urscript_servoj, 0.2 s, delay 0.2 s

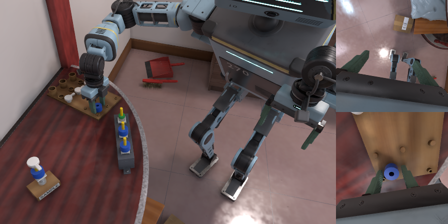R joints 95 73 -70 102 78 -80 107, 487 -443 29, 0 0 -100, -98 -20 0, 46. L joints 151 53 -83 131 116 -99 81, 380 206 297, 0 0 -100, 0 -100 0, 110. Torso joints 210. Base. Camera 961 229 805, -59 -40 -70, -63 77 9
servoj([1.6525, 1.2757, -1.2140, 1.7882, 1.3631, -1.4001, 1.8644]) # right
rq_move(148) # right
servoj([2.6287, 0.9224, -1.4507, 2.2870, 2.0299, -1.7301, 1.4160]) # left
rq_move(0) # left
set_torso([0.210])
set_base([0.000, 0.000, 0.0000])

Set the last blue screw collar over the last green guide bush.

servoj([1.6509, 1.2753, -1.2142, 1.7866, 1.3614, -1.3976, 1.8639]) # right
rq_move(187) # right
set_base([0.000, 0.000, -0.0001])
